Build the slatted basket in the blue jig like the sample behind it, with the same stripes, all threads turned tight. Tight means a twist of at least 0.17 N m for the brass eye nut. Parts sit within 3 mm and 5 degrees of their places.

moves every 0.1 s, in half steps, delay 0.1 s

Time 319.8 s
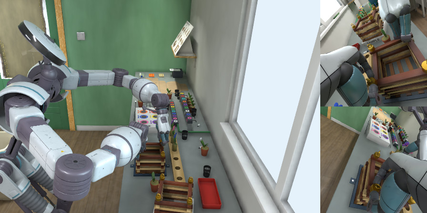C525 R477715550499600500525501597006t524539633i527577635m509554582e433644420 L510714585501600501475499597007t525461633i527423635m509445582e435656697

R500500497500566500500i502489495 L500498497500584503500t500489495i501511495e549504439
R500500497501570498500t501510496i502489495m500502499 L500500497502588501500
R500500497500576497500t502509496i502490495 L501500496502592501500t501490495i502510495e561498416
R498500499498584499500 L500498497503596502500t501490496
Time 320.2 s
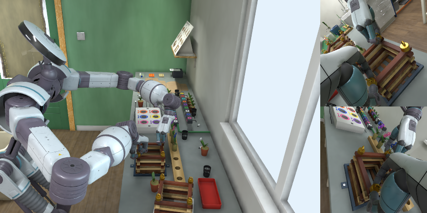C525 R477715550498600500568501573007t524538633i527577635m509555579e431647419 L509714585501600500536499593007t525461633i526423635m509444579e445657686

R498500499498592499500t502508496 L500498497503598502500
R497500500497600498500i501491496e566542576 L497498498504600501500t500490496e553484407
R497498500497592498500t501509496 L497498498504590501500
R497498500496572499500t501510496i502490496 L498498499504570501500e532476439
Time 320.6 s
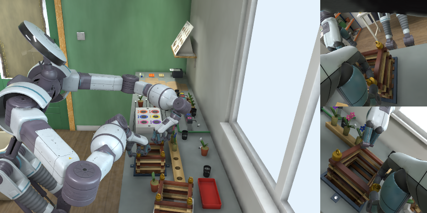C525 R476715549499600501599501515008t525538633i526576635m509556579e440656429 L509714584501600499588500547008t525462633i527424635m509444579e456656669

R497498500496546499500i502490495 L497498498504544501500e521474461
R500498500496522499500 L500498497503520500500
L498498499503506500500
hold
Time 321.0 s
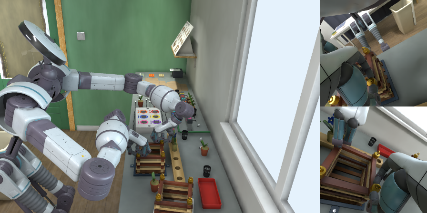C525 R476715549500600501598501478008t524538633i527576635m509556579e447661439 L509714584500600500599500513008t525462633i527423635m509444579e460652660

hold
R500498500500494500500t501508497i501492496 L500498497500494500500t500492497i501508497
R500498500500484500500t500503499i500497499 L501498498500484500500t500497499i500503499
R502498501502450501500t500499500i501500500e468474452 L500500500501450498500t500501500i500500499e484504538
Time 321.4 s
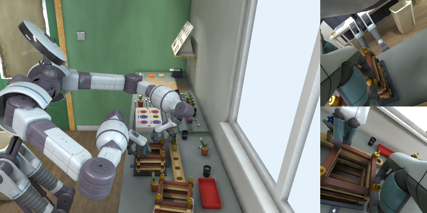C525 R476715549500600500598500479008t524538633i526576635m509556579e447661439 L509714584500600501599500514008t525462633i527423635m509444579e460652660

R503498500500416503500i500501500 L502500501501414498500i500499500
R503498500502402501500e433456416 L502498501500398500500t500501500i500499500e455512586
R502498501503402500500t500499500i500501500 L503498502499396502500i500499500
R502498501503410500500t500497500i500502499 L502500504498400499500t501502500i500497500e442504594
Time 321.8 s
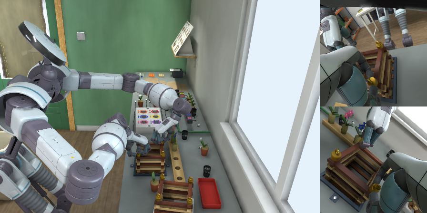C525 R477715549499600499595502530010t525536633i526578636m509556579e438654427 L509714584501600502578498562010t524464633i526422635m509444579e455653672

R503500500503418502500t500496500i500503499 L501502506497402498500t501503500
R502498501503424502500t500498500e483464480 L500498503497408498500e443490582
R502500501503430502500t500501500i500502500m500499505 L500500503496412499500t500501500i500499500m500501503
R504500501503434502500m500498509e509462501 L500498503497418498500t499499500m500501507e455478559
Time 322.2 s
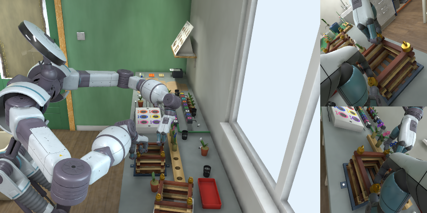C525 R476715550499600498560502580015t524533633i526581635m509556579e432646419 L510714585500600503518498598015t525467633i526419635m509444579e443653689

R502502501503434502500m500498509 L499502504498426499500i499499500m500500507
R503498502502434501500i499501500m500500507 L500500503498432499500m500500508
R502500501502432501500m500500505 L499500502498436499500m500500507
R500500503500428503500 L499500502500440497500e479520519
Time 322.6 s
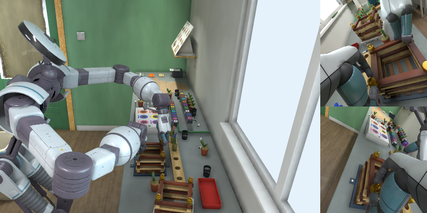C525 R477715550500600499515501599013t524534633i526582635m509554589e434642421 L510714585499600502463498593014t524466633i526418635m509445587e436648698

R498500503500424503500m499500502 L499500502500440497500m500500503e477560511
R498502503499414502500 L500502503500432497500e480580500
R499500504499404502500m500500501 L502500504500424497500
R499500504499402502500 L499500502501416498500
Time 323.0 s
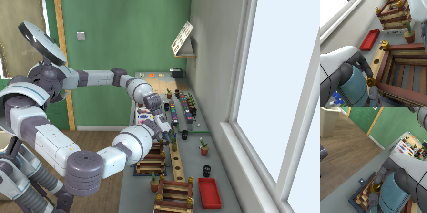C525 R477715550500600500460500591013t524534633i526583635m508554592e442645429 L510714585499600501426499567014t524466634i526418635m509445592e432658700

R498500503498404503500 L499498502501412498500
R497500500498418503500e553502573 L497500500502422497500
R499500502497436500500 L500500500502438497500
R499498502497462500500 L500500500503462500500
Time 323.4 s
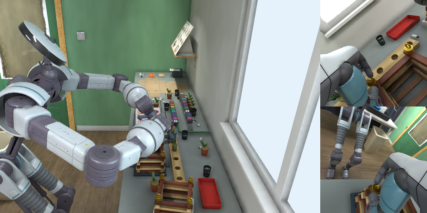C525 R476715551499600501411499546013t524534633i526583635m509554593e454648444 L509714586500600500401500513014t524466634i526418635m509445592e435665695

R497500500 L500500500503484500500
R498500499497496500500
hold
L500500500i500501500
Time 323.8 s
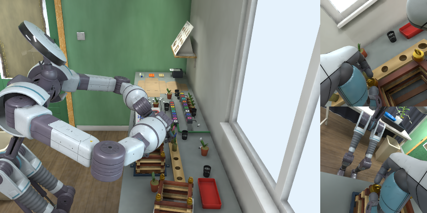C525 R476714551499600500405499530013t524534633i526583635m509554593e457648449 L509714586500600500400500496014t524466634i526418635m509445592e437667691

R500500500500504500500t500504500i501496500 L500500500500504500500i501504500
R500500500500510500500 L497500500500510500500i501505500
R500500500500518500500i501496500 L497500500500518500500i501505500
R499500502500528500500t500498500i499500500 L498500499502526501500t500496499i500502499e489486519
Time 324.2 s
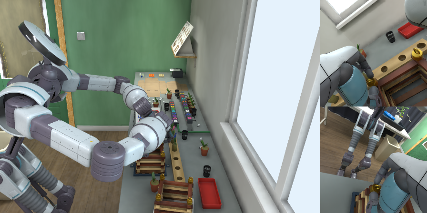C525 R476714551499600499406500533010t524537633i526580635m509554593e456648448 L509714586500600501400500499012t524466634i526421635m509445592e437667692

R500500500500552500500t500504498i500495498m500500498e470496456 L500500500502550501500t501489496i501507496m500500497
R501500498501580498500t501511495i501489495m500499496 L500500500500574500500t501484494i502512494m500501496
R501500496501596498500t502516493i503485493e439494418 L501500498497584500500t502483493i503514493
R501500496503598500500m500500496 L501500498497584500500m500500496e486464527
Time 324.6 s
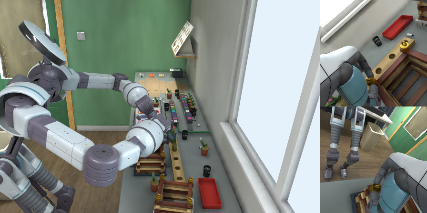C525 R476715551499600499425500566007t524538632i526577634m509554591e450648439 L509714586500600502406499534007t525462632i527423634m509446590e433663697

R502500497503594500500t503516494i503485493m500500496 L501500498497576500500t501484493i502516492m500500496e497460515
R502500497503586500500t502516494m500500496 L501500498499568502500i502516492m500500496
R500500497502578497500m500500496 L501500498499566502500t501485494i503515493m500500496
R500500497502572497500m500500496 L501500498499568502500
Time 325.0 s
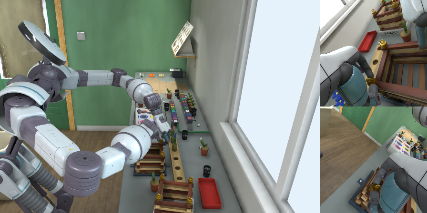C525 R477715551498600499484501599006t524539632i527577634m509554586e439644425 L509714585501600502439499579006t525461633i526423635m509446585e432656701

R501500498501568498500 L501500498499570502500t501487494i503514493m500500496
R501502498500566500500t503514494i502486493m500501497 L501500498500574503500i502513494e533500465
R500502497500564500500t503513495m500501497 L500500497500580503500t501488495i502512494m500499497e544496453
R500500497501566498500i502487494 L501500496500584503500t501489495
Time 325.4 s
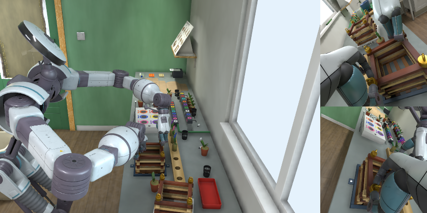C525 R477715550498600499535501594006t524539632i527577635m509554581e433643419 L509714585501600501487499599006t525461633i527423635m509446580e436657696

R501500498500570497500m500501498 L501500496502588501500
R500502500500574497500t502512495 L500500497502590501500t500490496m500499499e554502423
R498502499498580499500i502488494 L498500496503592502500i502511495
R498502499498586499500t502511496 L497500498504592501500e555486414
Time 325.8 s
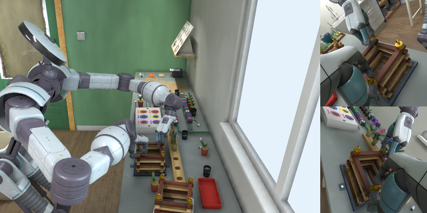C525 R477715550499600500576501565007t524539632i527577635m509555578e432648420 L509714585501600500549500587007t525462633i527423635m509445579e447658683

R498502499498594499500i502489494 L497500498504596501500
R499500502498596499500e567544581 L498500499504594501500e545482419
R499502502497580498500 L498500499504576501500t501490496i501509495e536470434
R499500502496556499500 L498500499504552501500e526458457
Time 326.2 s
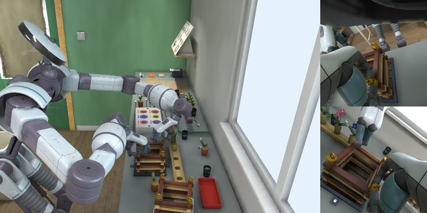C525 R476714549499600502600501503007t524539632i527577635m509556578e442657431 L509714584501600499593500536008t524462633i527424635m509444578e457656666

R499500502496528499500 L496500499504526501500
Li502509496
R500500500497500500500
hold
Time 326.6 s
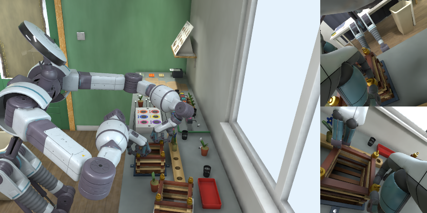C525 R476714549500600501597500478007t524539632i527577635m509556578e448660439 L509714584500600500599500513008t525462633i527424635m509444578e460651660

R502502501497498500500t501507498i501493497 Lt500493497i501506497
R502502501497494500500t500502499i500498499 L500500500501494498500t500498499i500502499
R502500501499478502500t500499500i500501500 L500500500501478498500t500501500i499500500
R502502501499442502500e460470443 L502500501501442498500i500499500e481504546
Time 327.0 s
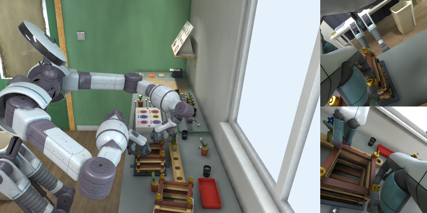C525 R476714549500600500598500479007t523538632i527577635m509556578e448660439 L509714584500600500599500514009t525463633i527424635m509444578e460651661

R503502500500410500500t500499500i500501500 L502500501501408498500t500501500i500499500
R501500498500400500500t500499500i500501500e430456416 L502500501500396500500i500499500e452510589
R501500498502402501500t500497501i500503500 L500502503498396499500t500503500i499497499
R503500500503410502500t500497500 L502500504498400499500t501503500e443502592
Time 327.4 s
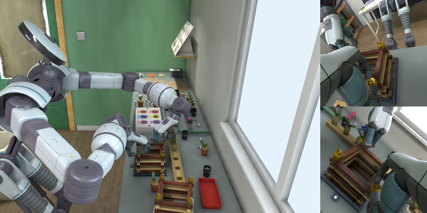C525 R476715550499600498594501534010t524536632i527579635m509556578e438653426 L509714584500600502576498565011t524465633i527422635m509444578e454652673

R503500500503420502500t500499500 L501502506498404499500i500498500
R503498502504426501500i499501500m500499506e487466483 L502500504497408498500t500501500i500499501m500501503e446488577
R503498502503430500500m500499507 L500500503497414498500t499499500i500499501m500502508
R502500501502432501500m500501509e511462505 L500500503497420498500t499498500i500499500m500502509
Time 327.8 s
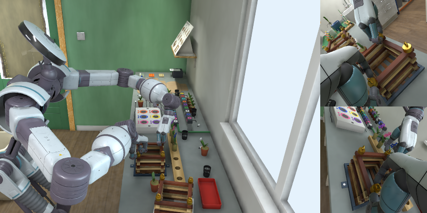C525 R476715550500600499558501581013t524534633i526581635m509555580e432645419 L509714585500600503515497599015t525468633i526419635m509444579e443651690

R502500501500434503500m500500508 L500500503497426498500m500501509
R504498501500434503500m500500507 L499500502497432498500m500500506
R502502501500430503500t500500501 L498502503498438499500m500499504
R500500503502428501500 L499500502500440497500m500499502e481518516
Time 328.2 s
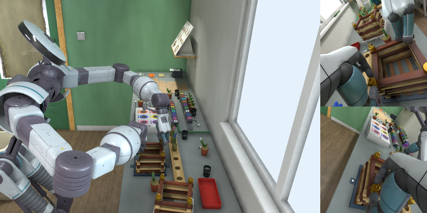C525 R477715550500600499513501599013t524535633i526582635m509555591e435641421 L509714585500600501461498592013t524466633i526418635m509446590e436647699

R500502503500422503500e541530542 L497502500500440497500e481554509
R499500504499412502500 L499502502500432497500m500500501e483580500
R498500506499402502500 L501500506501422498500
R499498504499400502500e565510580 L499500504501416498500
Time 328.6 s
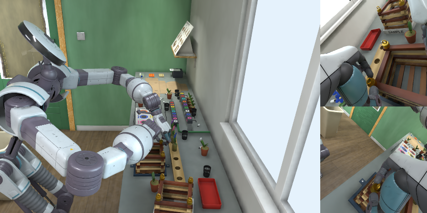C525 R476715550500600500457500590013t524535634i526582635m509555592e443646429 L509714585500600501424499565013t524466633i526418635m509446592e432655701

R498500503498404503500 L500498500501414498500
R497498500498420503500 L498500499502424497500
R497500500499440502500e537496554 L498500499502442497500
R499498502499466502500 L498500499501466498500
